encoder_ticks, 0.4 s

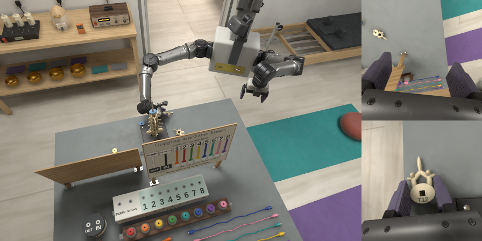R joints 90 59 -101 73 -45 95 -110, 515 -389 29, -37 60 -71, 86 52 0, 40. L joints 128 12 -100 57 -57 109 -133, 560 80 393, 0 0 -100, 0 100 0, 94. Torso joints 337. Base. Camera 1340 -191 1258, -54 -5 -84, -18 98 5
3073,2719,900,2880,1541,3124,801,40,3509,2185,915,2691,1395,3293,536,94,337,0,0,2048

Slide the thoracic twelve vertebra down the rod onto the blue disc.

3138,2727,897,2886,1563,3160,852,29,3509,2185,915,2691,1395,3293,535,94,337,0,0,2048
